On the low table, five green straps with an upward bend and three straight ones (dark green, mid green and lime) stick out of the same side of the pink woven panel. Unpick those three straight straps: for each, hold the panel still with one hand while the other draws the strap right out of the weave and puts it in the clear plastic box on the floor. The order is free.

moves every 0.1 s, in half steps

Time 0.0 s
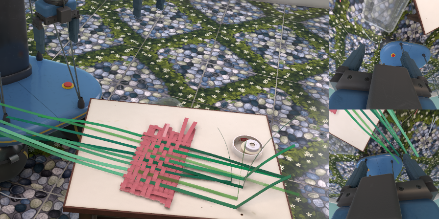C537 R444664528500600500427500431094e380630569 L505675615500600500427500431094e438632656

R500500500500500500460 L500500500500500500460
R504500495498500499460 L502498494498500499460
R510500490497498498460 L508494483497498498460
R520500480496496495500 L515490466495494496500
R531500468494496491460 L521486448495492494460
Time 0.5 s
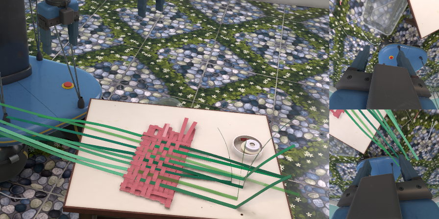C537 R447664524503600497429500430066e381630568 L507673610502600497430500429064e440632655

R542498457491494488460 L530480430492490491460
R551498448490492487460 L536476415488488489462
R556496445488492486460 L539474407488486486500
R556492445490492487470 L542472404488486486500
R556488442490490490500 L542472404488486486500
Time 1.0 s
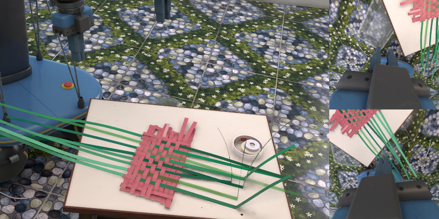C537 R462663510515598489434502425000e389627561 L518666585515598489439500421019e451631645

R556486442490490490500 L542472404488484486500
R555486443493492490500 L542472404489484484500
R555484443494492491500 L540472405489486484500
R555482443493490492500 L539474404489486484500
R553480445493492492500 L540474405490486483500
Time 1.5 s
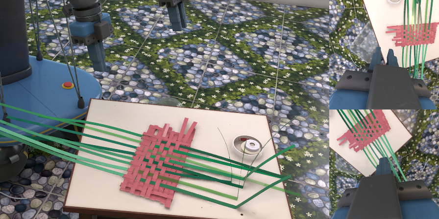C537 R478659493524596484442501419000e400621551 L529659558531593483451500413019e462627630

R553480445493492492500 L540472405490486483500
R553480445495490494500 L540472405492486484500
R553478445495490494500 L539472404492486484500
R553478445495492494500 L539472404492486484500
R553478445495492494500 L539474407493486482500
